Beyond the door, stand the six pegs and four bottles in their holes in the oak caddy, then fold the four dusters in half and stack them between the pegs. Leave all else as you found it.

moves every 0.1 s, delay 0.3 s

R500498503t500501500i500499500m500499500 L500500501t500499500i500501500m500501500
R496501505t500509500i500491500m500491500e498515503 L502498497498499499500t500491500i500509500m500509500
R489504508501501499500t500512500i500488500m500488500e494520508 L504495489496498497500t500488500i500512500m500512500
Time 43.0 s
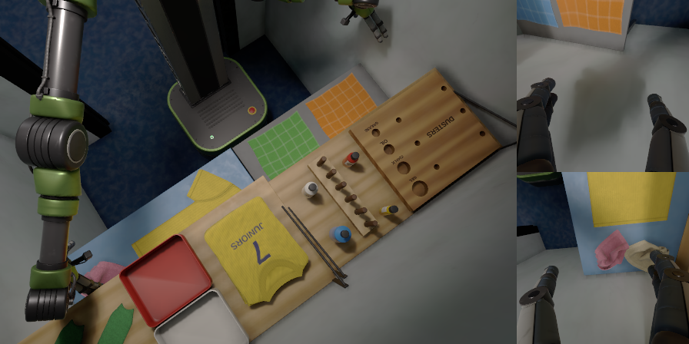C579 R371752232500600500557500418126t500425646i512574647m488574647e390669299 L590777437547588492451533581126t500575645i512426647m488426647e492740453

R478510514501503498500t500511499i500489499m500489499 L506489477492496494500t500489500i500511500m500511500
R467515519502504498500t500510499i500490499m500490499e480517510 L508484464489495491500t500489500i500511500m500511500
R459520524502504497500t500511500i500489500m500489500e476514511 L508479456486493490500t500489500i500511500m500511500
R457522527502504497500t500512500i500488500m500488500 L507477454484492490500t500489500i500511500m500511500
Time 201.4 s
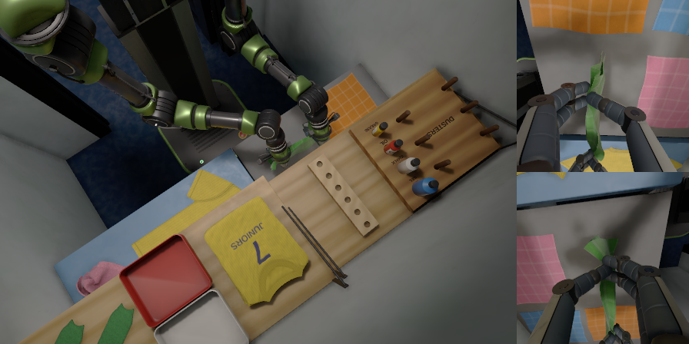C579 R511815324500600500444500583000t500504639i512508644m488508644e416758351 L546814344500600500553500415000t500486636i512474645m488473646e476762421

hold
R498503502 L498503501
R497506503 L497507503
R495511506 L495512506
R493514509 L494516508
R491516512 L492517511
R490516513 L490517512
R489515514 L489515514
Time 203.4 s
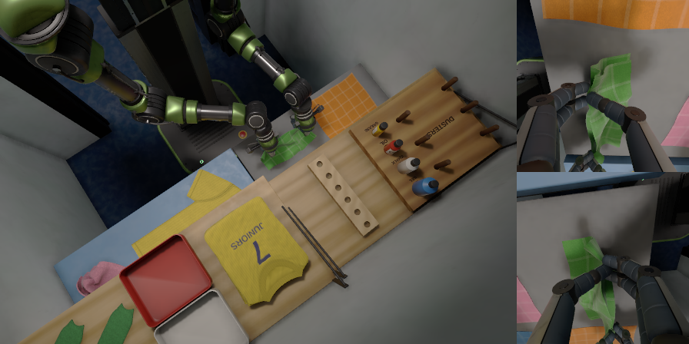C579 R501833339500600500444500583000t500504639i512508644m488508644e406760355 L535833359500600500553500415000t500486636i512474645m488473646e464760432

R489513515 L489513516
R490511513 L490511514
R492507511 L492507511
R494504507 L494504507
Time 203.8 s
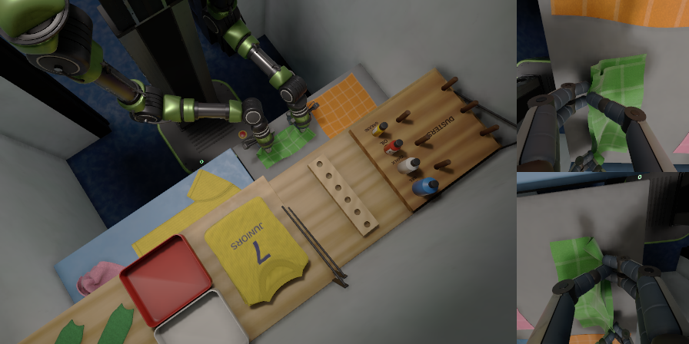C579 R497838344500600500444500583000t500504639i512508644m488508644e404761356 L532838364500600500553500415000t500486636i512474645m488473646e461759435

hold
hold
hold
hold
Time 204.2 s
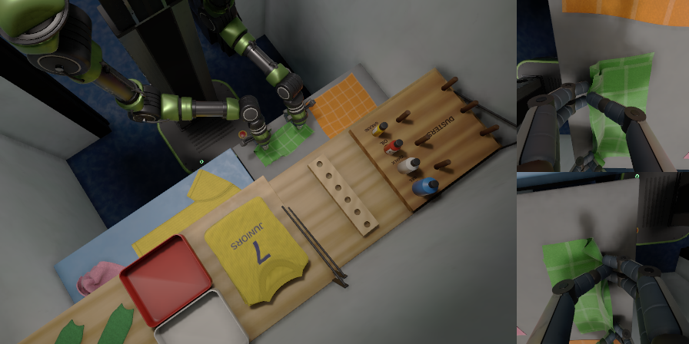C579 R495840347500600500444500583000t500504639i512508644m488508644e402761356 L530840367500600500553500415000t500486636i512474645m488473646e459758436

Rt500512493i500488495 Lm500515496
Rt500500499i500497498m500497498 Lt500507503i500508498m500510498
Rt500476505i500516502m500516502 Lt500531509i500497500m500498500
Rt500459506i500523503m500524503 Lt500549509i500488501m500489501
Ri500528503m500528503 Li500486502
Rt500477501 Lt500525501i500490501m500490501
Ri500510500 Lm500496500
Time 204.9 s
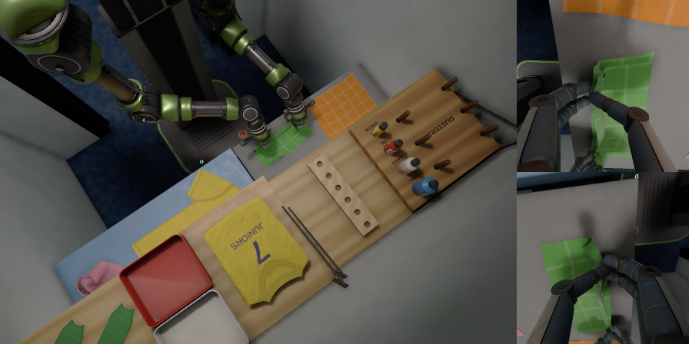C579 R495840347500600500444500583006t500492642i512515645m488515645e402761356 L529840367500600500553500415013t500504643i512475645m488475645e459758436

Rt500496500
Lt500502500
hold
hold
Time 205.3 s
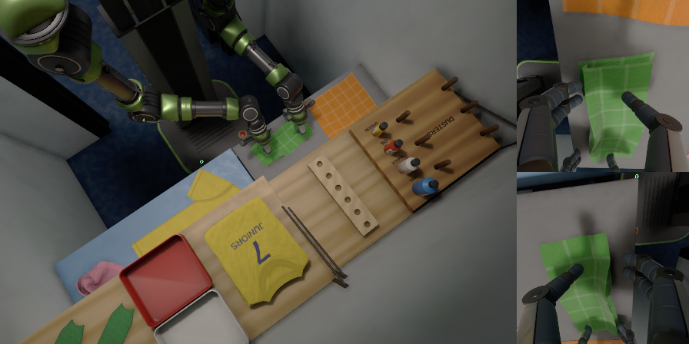C579 R495840347500600500444500583059t500461645i512538647m488537647e402761356 L529840367500600500553500415058t500538646i512462646m488462647e459758436

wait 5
L499498500
R500496500 L499494500
R500492500 L499488500
R499485501 L500480500500502500500
R499481501 L500476500500504500500
R498479500 L500477499500508500500
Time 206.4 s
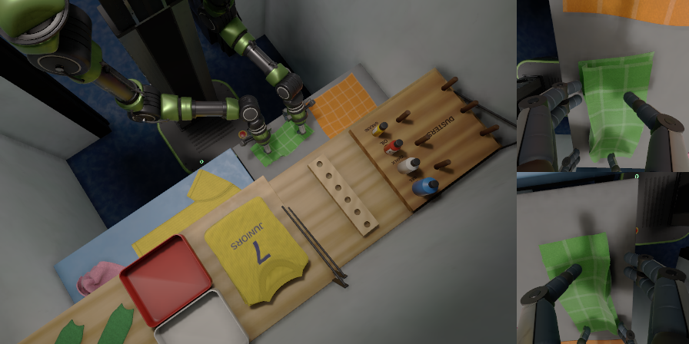C579 R495840347500600500444500583060t500461645i512538647m488538647e402761356 L529840366500600500553500415059t500539646i512462646m488462647e459758436

R496479498 L500481498500513500500
R493480496 L501486497500517500500
R491481494 L502489496500520500500
R489483492 L502492496500522500500
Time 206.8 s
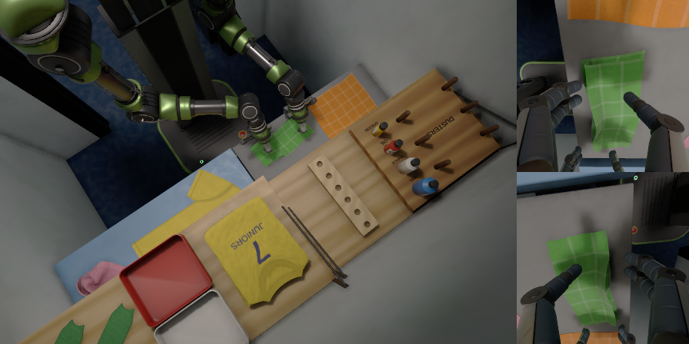C579 R495834347500600500444500583060t500461645i512538647m488538647e400761356 L530833366500600500548500412060t500539646i512462646m488462647e457758437

R488485491 L502492495500523500500
R486486490 L502493495500523500500
R485486490 L502493495500522500500
R484486489 L502493496500522500500
